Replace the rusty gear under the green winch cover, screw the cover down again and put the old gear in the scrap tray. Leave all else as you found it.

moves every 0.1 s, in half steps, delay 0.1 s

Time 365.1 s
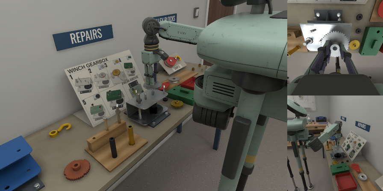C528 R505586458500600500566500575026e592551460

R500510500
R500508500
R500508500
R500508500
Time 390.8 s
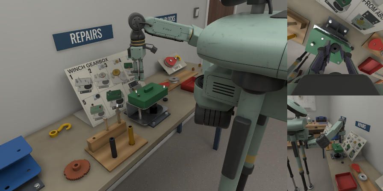C528 R490581459500600501517499599027e575549465

R482530463497482500500
R490530481499488499500
R495520493500494500500
hold
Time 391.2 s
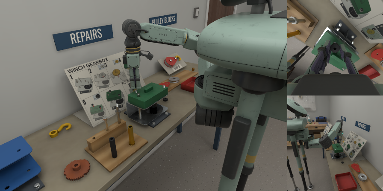C528 R485586450500600500502500600027e570551468

hold
hold
R500504500
R501508499
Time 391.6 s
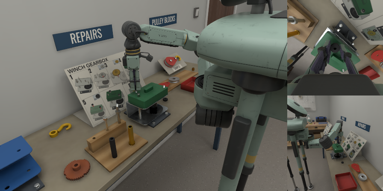C528 R485587450500600500501500600027e570552468

R501510499
R500510500
R499508501
R499510501
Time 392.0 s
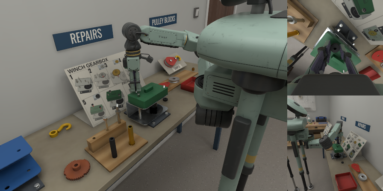C528 R485589450500600500502500600027e570552468

R499512501
R499514501500508500500
R499514501499544499500e511482491
R499514501499586499500e516460479
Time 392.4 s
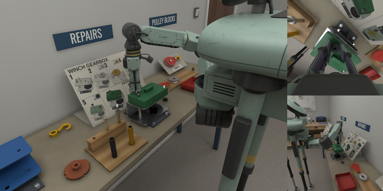C528 R485589450500600501503499600027e570552468

R499508499500608500500e516456476
R500500497500610503500e509478487
R500500497500610500500e501500501
R500500497500612500500e500498500
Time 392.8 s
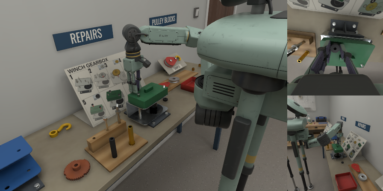C528 R485590450500600500566500575027e573545464

R500500497499614501500e500500500
R500500497499610501500e499508504
R500500497500610500500e499502501
R500500497500610500500e501498499
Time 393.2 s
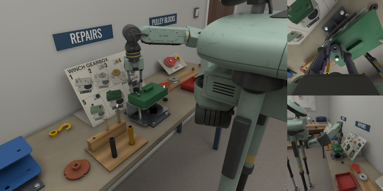C528 R485590450500600500600500504027e573546465

R500500497499610501500e501500499
R499500499499614501500e500502500
R499500499500612500500e499502501
R499500499500610500500e499502501
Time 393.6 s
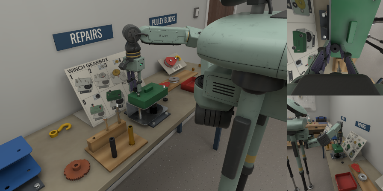C528 R485591450500600500579500438027e573546464

R499500499500612500500e501502501
R499500499501610501500e501502501
R499500499501614501500e500504503
R499500499500610500500e503494497
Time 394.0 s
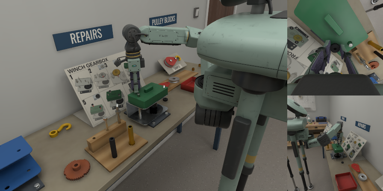C528 R485591450500600500499500400027e573546465

R499500499500612500500e501498499
R500500500500606500500e500502500
R500500500500568500500
Re499502501
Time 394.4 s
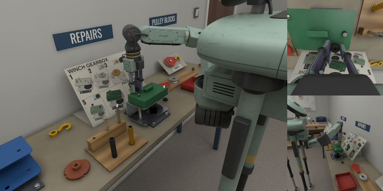C528 R485591450500600500429500430027e573546465

hold
R501500499500500500500
hold
R501500499500500500510
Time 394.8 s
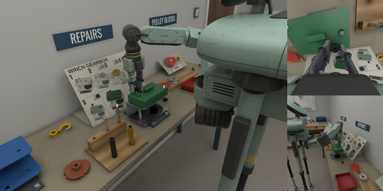C528 R485591450500600500421500438027e573546465

R501500499500498500509
R500500497500488500500
R500500500500452500500
R499500501500414500500
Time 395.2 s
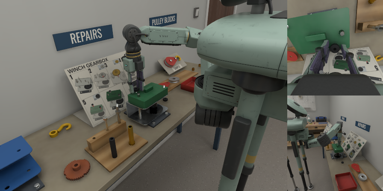C528 R485591450500600500426500433036e573546465

R499500501500394500500
R500500500500392500500e489526512
R500502500501388499500e495510506
R500500500501388499500e499500501
